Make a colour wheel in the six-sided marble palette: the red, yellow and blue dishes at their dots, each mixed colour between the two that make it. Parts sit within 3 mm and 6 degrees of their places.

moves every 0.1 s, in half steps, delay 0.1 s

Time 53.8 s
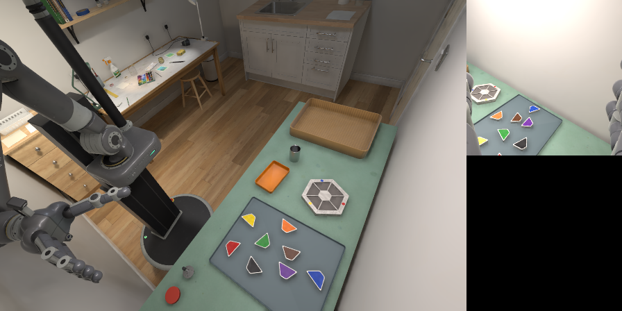C549 R413599300600507496497491400152t500408676i530590678m500590678r470590678e344534380

hold
B500500502
B500500508
B500500516
B500500524
R501500502 B500500532
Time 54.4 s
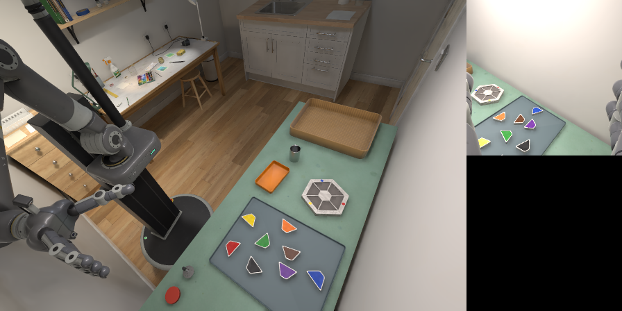C549 R417599302600507500500492400152t500408676i530590678m500590678r470590678e345534381

B500500540
R503500501 B500500546
B500500552
B500500558
B500500564
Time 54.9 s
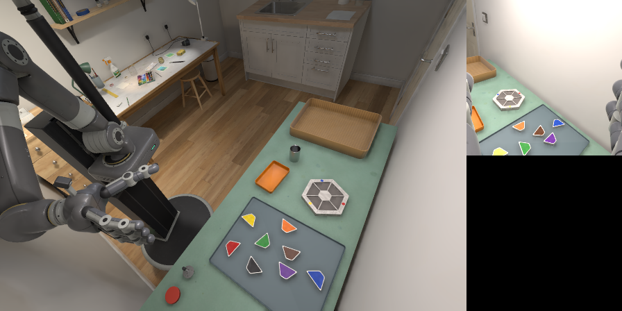C549 R435599318598507517518492402152t500408676i530590678m500590678r470590678e349534383

B500500568
R500500502 B500500573
B500500576
B500500578
B500500580
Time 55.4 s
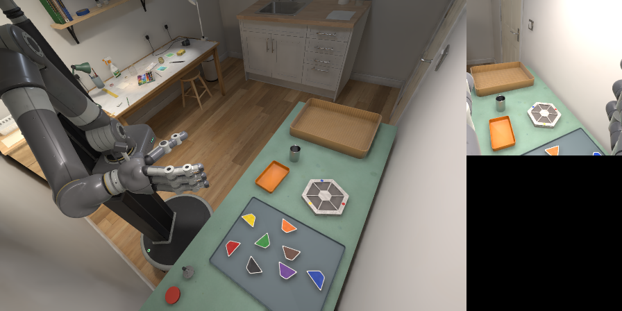C549 R457599350590507543544492411152t500408676i530590678m500590678r470590678e357534388

B500500581
B500500581
B500500580
B500500579
B500500577
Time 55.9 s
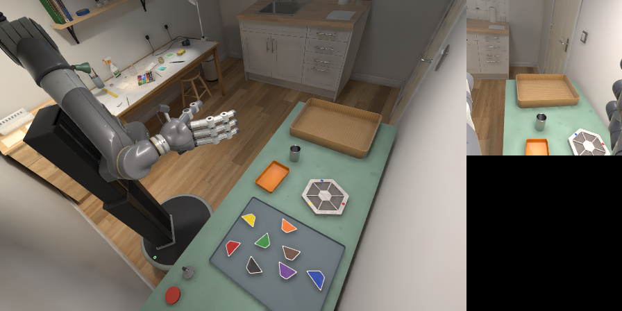C549 R470599391572507569569492428152t500408676i530590678m500590678r470590678e363534396

B500500574
B500500571
B500500566
B500500561
B500500556
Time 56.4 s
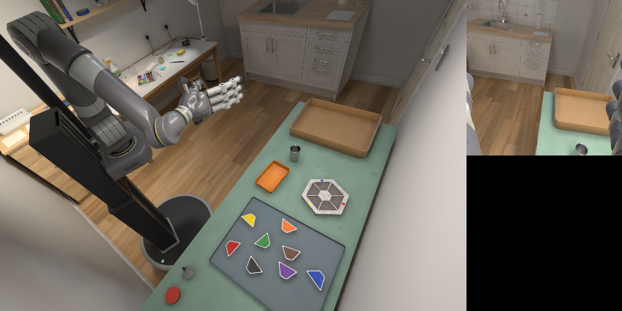C549 R470599428551507586586492450152t500408676i530590678m500590678r470590678e366534405

B500500549
B500500542
R500500497 B500500535
B500500529
B500500521
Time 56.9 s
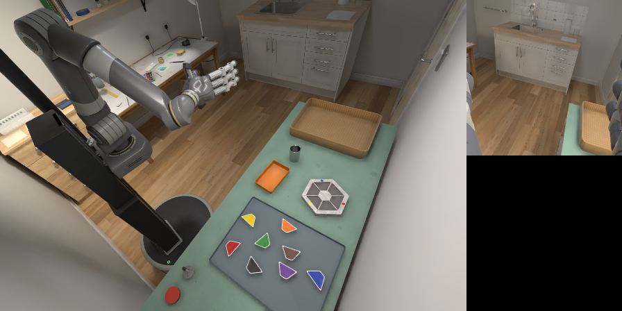C549 R466599451536507593593492465152t500408676i530590678m500590678r470590678e367534411

B500500513
R501498499
B506500500
B515500499
B526500499
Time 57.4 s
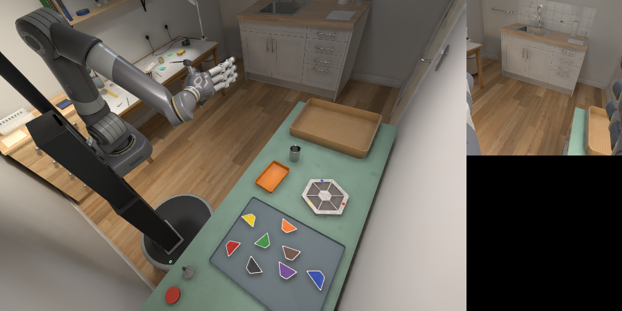C549 R465598456533507594594491468152t500408676i530590678m500590678r470590678e367534413

B536500499
B545500500
R501502501 B553500500
B559500499
B562500499
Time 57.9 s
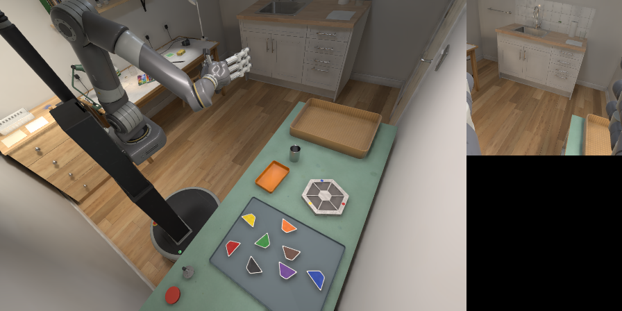C549 R482599473533507594594491468152t500408676i530590678m500590678r470590678e382534428

B565500500
B565500500
B564500499
B561500499
B556500500
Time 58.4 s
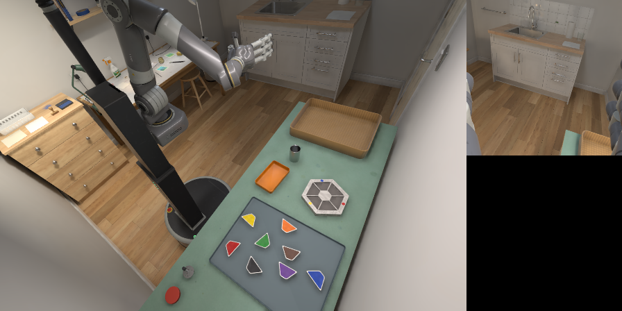C549 R507599499533507594594492468152t500408676i530590678m500590678r470590678e406534454

B548500500
B540500500
B531500500
B521500500
B510500500
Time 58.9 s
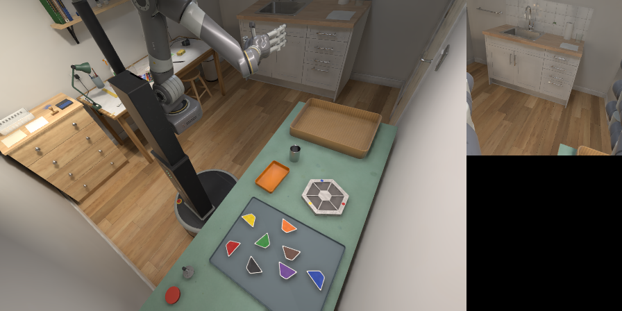C549 R523599516533507594594492468152t500408676i530590678m500590678r470590678e424534472

B502500497
B500500491
B502500483
B504500475
B505500467
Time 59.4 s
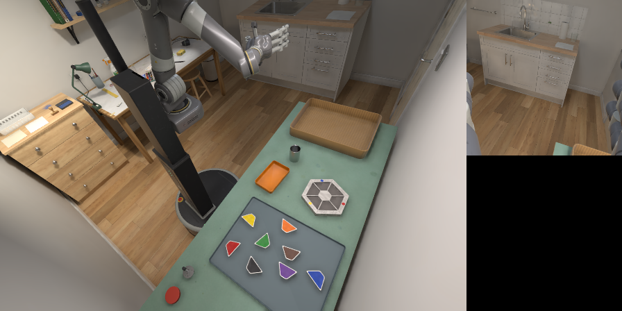C549 R525599512536507593593491464152t500408676i530590678m500590678r470590678e426534473

R500500497 B505500459
B506500452
B507500446
B508499441
B509499435
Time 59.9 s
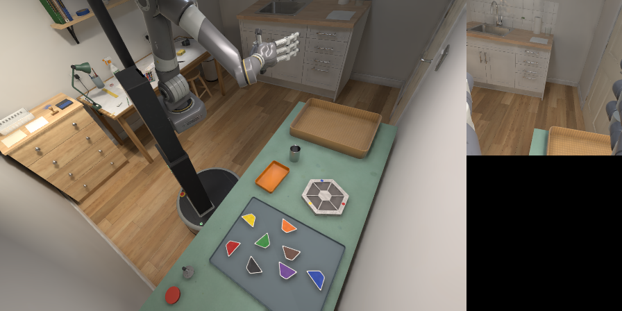C549 R533599490552507585585492448152t500408676i530590678m500590678r470590678e428534470

R499498497 B509499431
B510499427
B510499424
B511499421
B511499420
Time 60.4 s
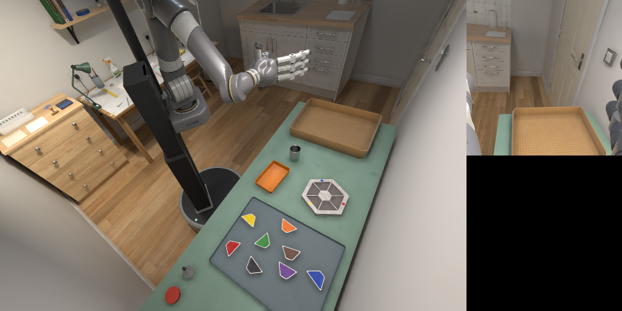C549 R536599454574507567568492427152t500408676i530590678m500590678r470590678e430534464

B511499419
B511499419
B511499420
B510499422
B510499424
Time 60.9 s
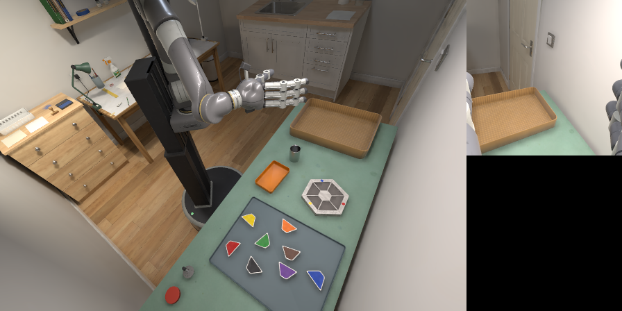C549 R528599414591507541542492410152t500408676i530590678m500590678r470590678e430534456

B510499428
B509499432
B508499437
B508499442
B507499447
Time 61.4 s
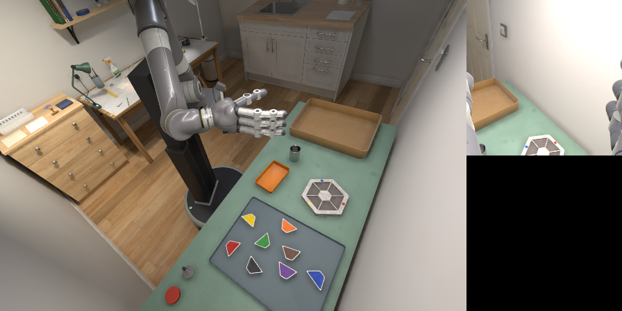C549 R511599384598507516516492402152t500408676i530590678m500590678r470590678e428534450

B506499454
R501500502 B505499461
B504499468
B503499476
B502500484
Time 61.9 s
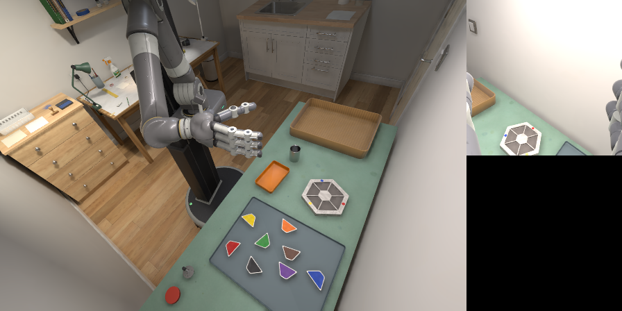C549 R498599369600507500501492400152t500408676i530590678m500590678r470590678e426534447

R503500501 B501500492
hold
R501500502
hold
hold
hold
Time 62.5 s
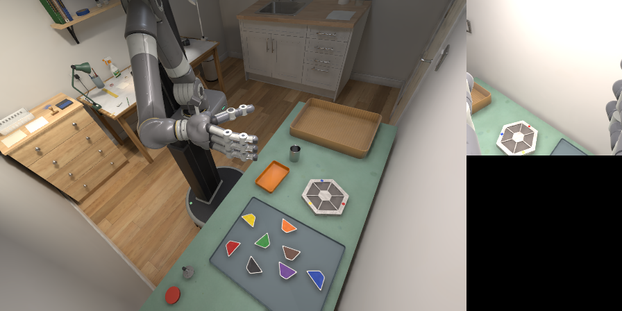C549 R496599367600507498499492400152t500408676i530590678m500590678r470590678e426534447

R500504500
R500514500e500514500
R500526500e501528502
R500536500e501538502
R501544502e498542497
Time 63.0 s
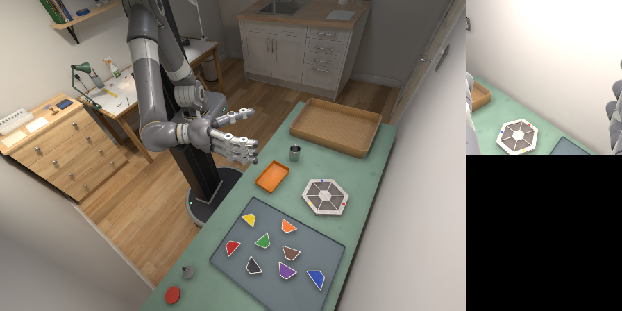C549 R496603367600507498499492400152t500408676i530590678m500590678r470590678e426537446

R500552500e498544492
R499548498e500542496
R500540500e500540500
R501538502e501538502
R500540500e500540500
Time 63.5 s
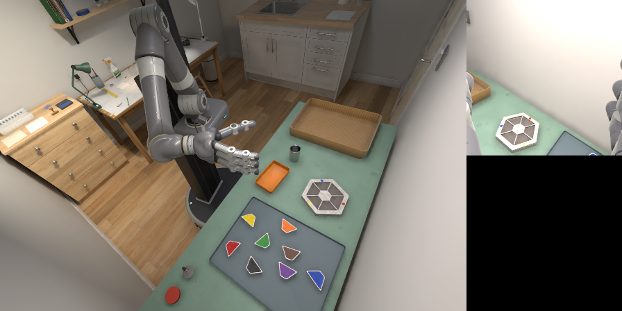C549 R496616367600507498499492400152t500408676i530590678m500590678r470590678e425549445

R500540500e500540500
R500538500e500540500
R501538502e501540502
R500538500e501540502
R500540500e500540500
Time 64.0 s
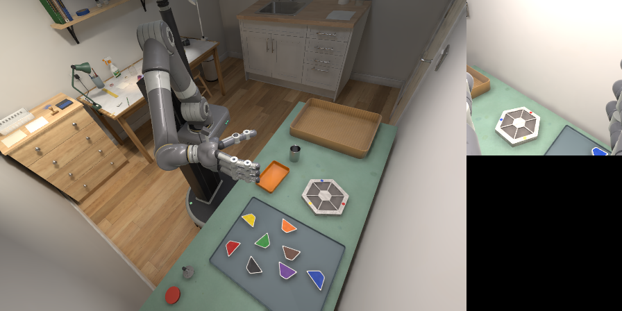C549 R496627367600507498499492400152t500408676i530590678m500590678r470590678e425560446

R500540500e500540500
R500538500e499540503
R500528500e500538509
R500514500e502526508
hold
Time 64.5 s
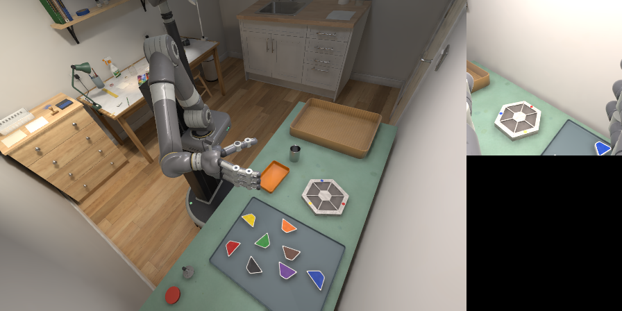C549 R496637367600507498499492400152t500408676i530590678m500590678r470590678e425571446

hold
hold
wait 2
Ri500502499r500502499
Ri500510495r500510495
Ri500520490r500520490
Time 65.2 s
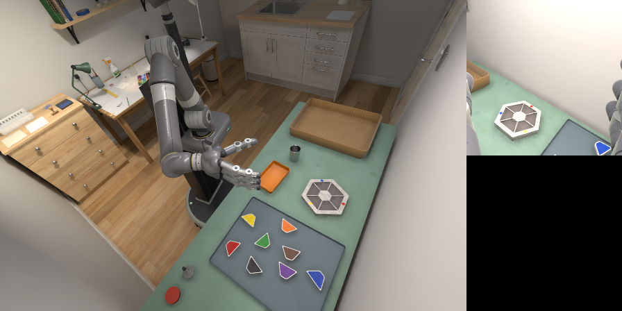C549 R496637367600507498499492400152t500408676i530590678m500590678r470590678e426572447

Ri500523487r500523487
Ri500525484r500525484
Ri500516489r500516489
Ri500510491r500510491
Ri500504496r500504496
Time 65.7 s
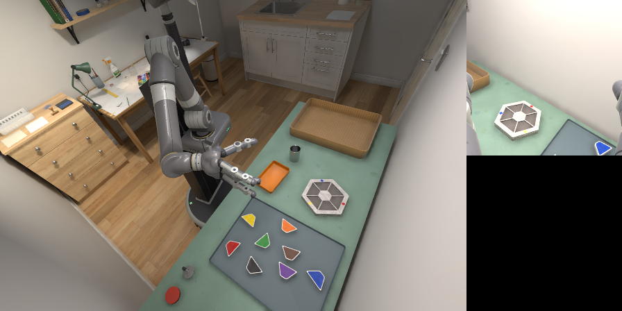C549 R496637367600507498499492400152t500407676i530621661m500590678r470621661e426572447

hold
R498506501497500502500t500508500m500493500
R495520498490500506500t500512500m500488500
R491534496481500511500t500511500m500489500
R488548495472500516500t500509499m500490499
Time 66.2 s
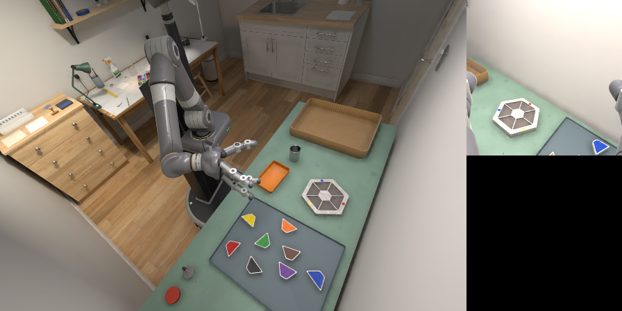C549 R496639367600509498499488401146t500414677i530625657m500583679r470625657e426572446

R486556496464500522500t500508499m500489499
R486558496459498525500t500507500m500489500
R485556494458494528500t500507500m500488500
R485552494461492529500t500507500m500487500
R488546495461492529500t500507500m500488500
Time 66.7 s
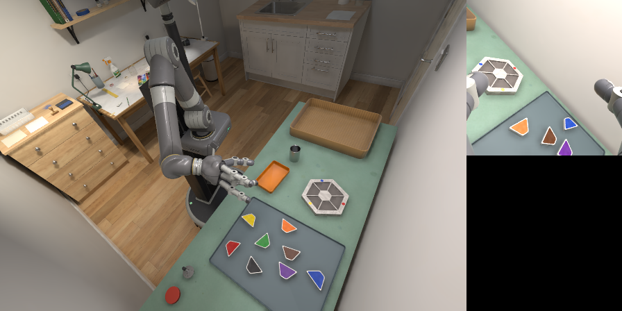C549 R492654365596527494507455411118t500426676i530625657m500567678r470625657e425572446

R490542499461490529500t500508500m500488500
R490540499461488529500t500508499m500488500
R492538498464486529500t500509499m500488500
R494536497465484531500t500509500m500488500
R495534498466482530500t500510500m500495500
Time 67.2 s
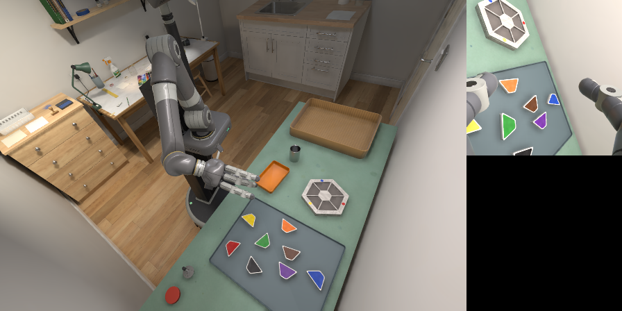C549 R489667364587548490531430435089t500436676i530625657m500548678r470625657e427572448

R493534499468480529500t500510500m500495500
R495534498468478529500t500510500m500496500
R496534497469476531500t500511500
R495534498469476531500t500512500m500498500
R495534498471474530500t500506499i500498502m500490498r500498502
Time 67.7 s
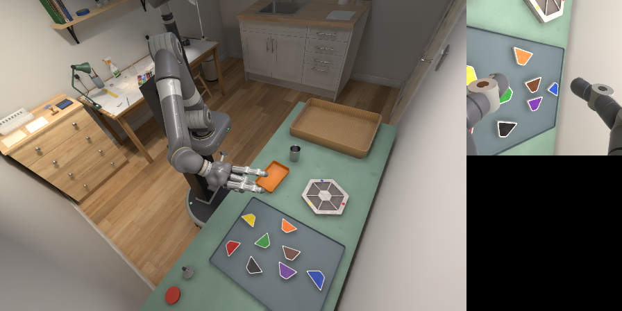C549 R487677363573567488562428469067t500449676i530625657m500540678r470625657e428571450

R497534499474472531500t500502500i500500501m500499500r500500501
R497536499476472531500t500504499m500494499
R496538497478470530500t500503500m500505501
R497538499478468530500
R497540499481468531500i500501499r500501499
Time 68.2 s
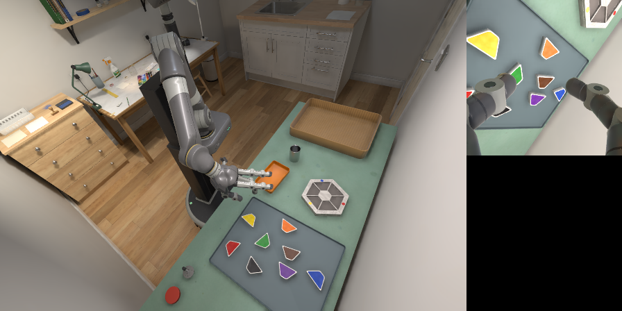C549 R486687363555583487584446506054t500457675i530624658m500535677r470624658e430571449

R498544501482468530500m500502500
R499548498482466530500i500502498r500502498
R499552498485466531500
R499558498488464532500
R499562498490464531500i500503497r500503497
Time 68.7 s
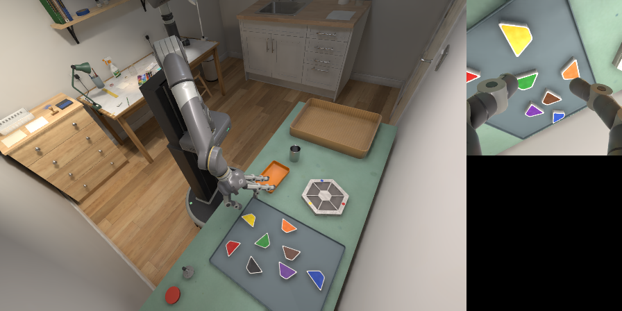C549 R485701363533593487587475542057t500459675i530623659m500539678r470623659e434573443

R500564500492468527500
R498558501495472524500
R501546502496478518500
R501530502497488511500
hold
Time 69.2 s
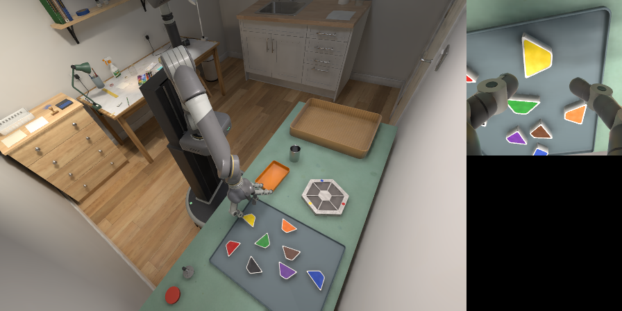C549 R484717362515598488574498568057t500459675i530623659m500539678r470623659e441578432

R498502501
R498500501500500500500
R500500500
hold
R501510497
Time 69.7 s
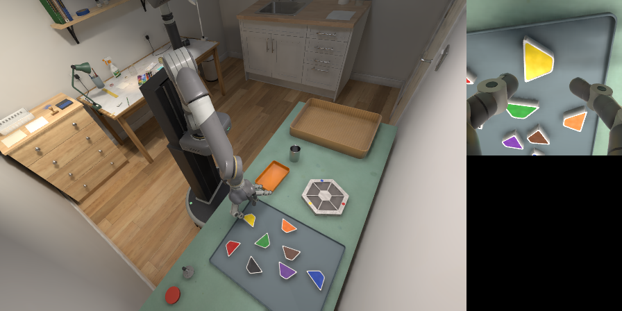C549 R484718362513598487572500569057t500459675i530623659m500539678r470623659e443579431

R503530489
R505546484e508522457
R505550481498500501500e511526455
R504544486
R502534495
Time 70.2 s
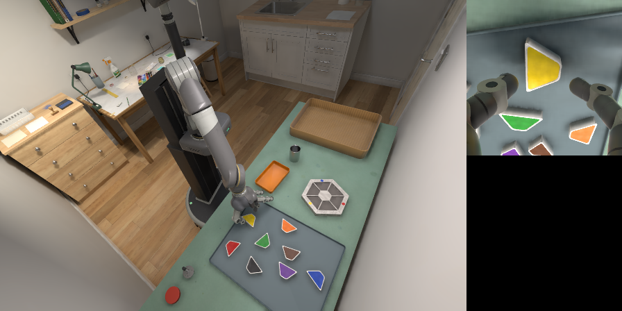C549 R485728359512598487572500569057t500459675i530623659m500539678r470623659e445583423

R499524498
R500518500
R501514502
R500510500
R500508500500502500500
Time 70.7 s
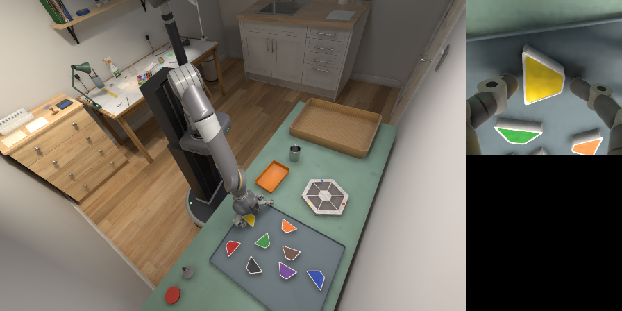C549 R485734359512598487572500569057t500459675i530623659m500539678r470623659e447587418

hold
hold
hold
R498498501
R499496503t500504500i500502498m500496500r500502498
Rt500511500m500489500
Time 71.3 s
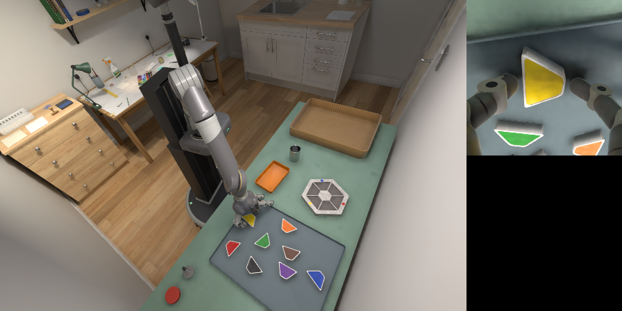C549 R485735358512598487573500568057t500459675i530623659m500539678r470623659e447587418

R498500501t500502500i500501499m500495499r500501499
Rt500502500i500503497m500498500r500503497
Rt500500501m500499500
Rt500504499i500501499m500494499r500501499
Ri500498502m500493499r500498502
Rt500504499i500496503r500496503
Ri500496503r500496503
Ri500496503r500496503
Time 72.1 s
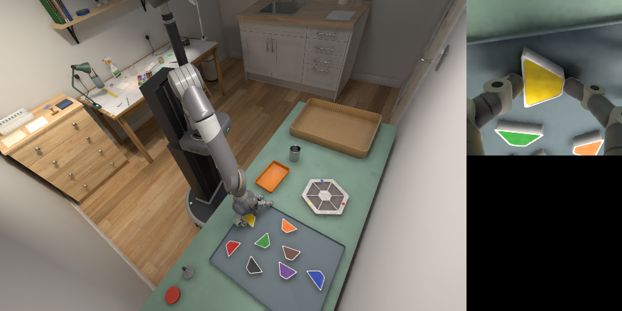C549 R485735359512598487573500568043t500465675i530618663m500531678r470618663e447587418

Ri500494504r500494504
Ri500494504r500494504
hold
R500496500i500495503r500495503
R503482501i500495503r500495503
R510464501
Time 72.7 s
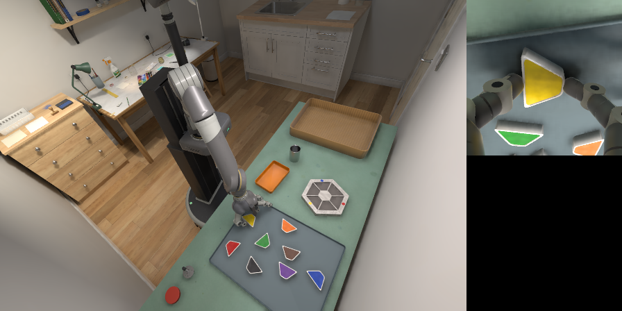C549 R485735359512598487573500568043t500465675i530610668m500531678r470610668e447587418

R526448506500502500500
R547438511500504500500
R567440513500506500500
R580450517500508500500
R590462519501510502500
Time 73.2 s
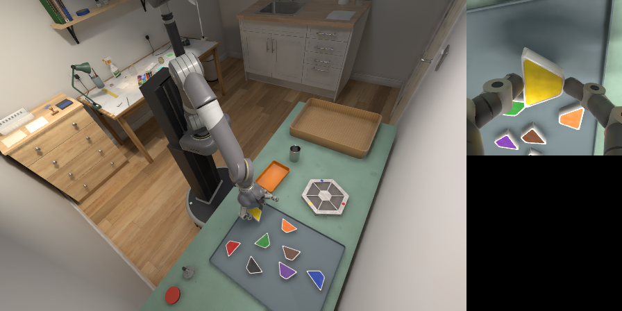C549 R495721361512598486575500566043t500465675i530606670m500531678r470606670e448581427

R595470518500510500500
R596478520500512500500
R596482520500514500500
R598488521500514500500
R598492521500514500500
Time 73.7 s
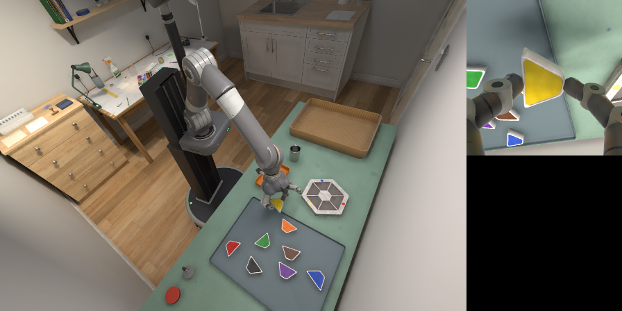C549 R521713366510598485582500557043t500465675i530606670m500531678r470606670e460583432

R598498521500514500500
R598502521499512498500
R598508521499510498500
R598512519499510498500
R589520517499508498500
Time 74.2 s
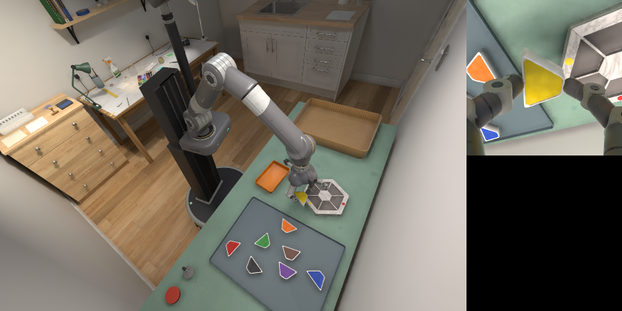C549 R548713372508598484589500546043t500465675i530606670m500531678r470606670e477591433

R575528516500506500500
R551532510500504500500
R529530507499502498500
R511518503
hold
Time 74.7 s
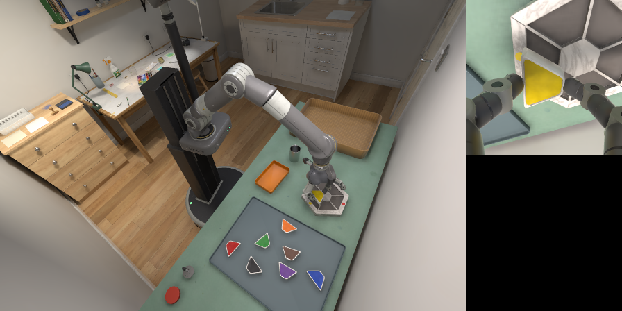C549 R566720376506598484591501541043t500465675i530606670m500531678r470606670e490601432

hold
hold
hold
R494516501
R488532502502500499500
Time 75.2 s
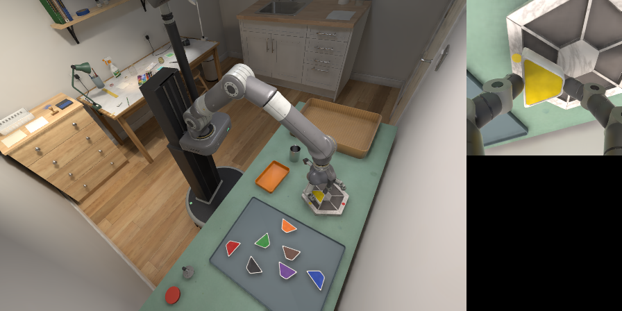C549 R566721376507598483591500541043t500465675i530606670m500531678r470606670e490601432

R489532501
R497522499
R501516502
R500514500
R500512500
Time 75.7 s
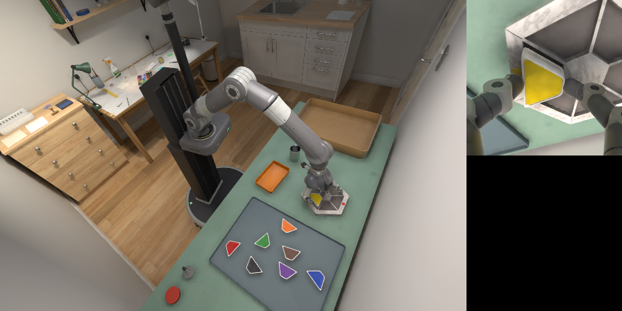C549 R565728376508598484591499541043t500465675i530606670m500531678r470606670e491604430

R500510500
hold
hold
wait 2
Rt500502500m500497499
Rt500499500m500499500
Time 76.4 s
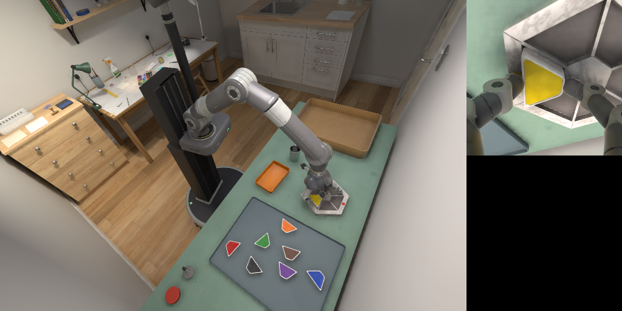C549 R565730376508598484591499541043t500465675i530606670m500531678r470606670e492605430

Rt500498500m500502500
Rt500497500m500503500
Rt500497500m500504500
Rt500498500i500504497m500504500r500504497
Ri500511493r500511493
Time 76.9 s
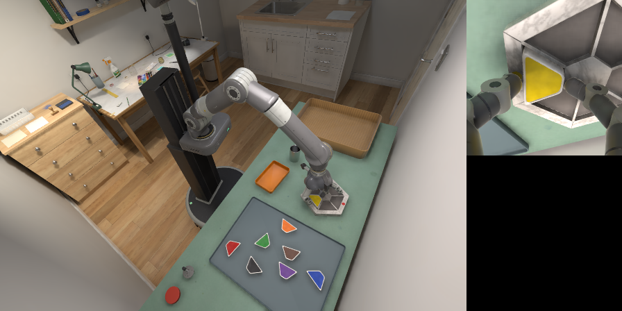C549 R565730376508598484591499541049t500462676i530606670m500534678r470606670e492605430

Ri500514490r500514490
Ri500513491r500512491
Ri500508493r500508493
Ri500505496
Rr500503497
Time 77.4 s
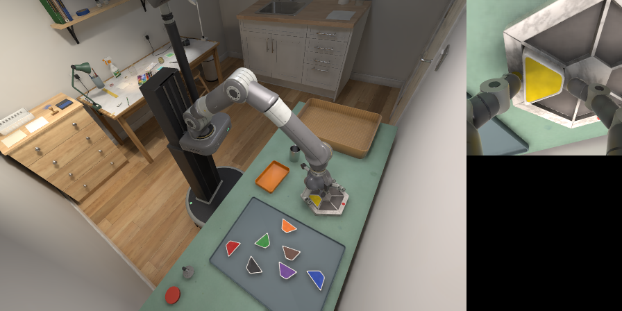C549 R565730376508598484591499541052t500462676i530622659m500536678r470622659e492605430

Ri500502499
R498492497t500497500m500503500
R494476494
R485458481500498500500i500501499m500502500r500501500
R471450459500496500500
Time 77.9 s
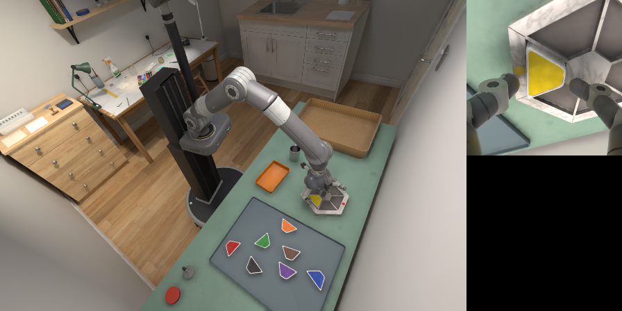C549 R564726375508598484591499541056t500460676i530623658m500539678r470624657e491603430

R457454439498492497500
R448462426499488494500
R442470420496484493500
R440478417493480492500
R438484418491478491500
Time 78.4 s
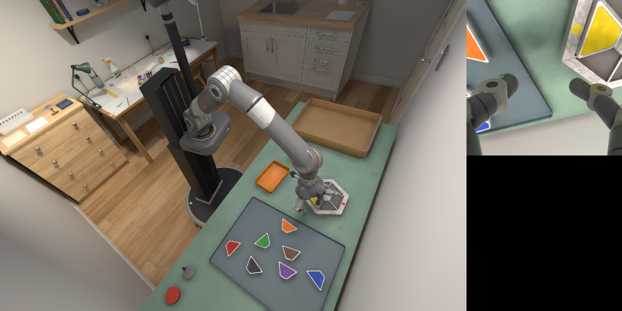C549 R551716356514597482586497552056t500459676i530623658m500539678r470625657e478597424

R437488416488478495500
R439492415490476499500
R442496416492476502500
R439500415494476501500
R440504417497476499500
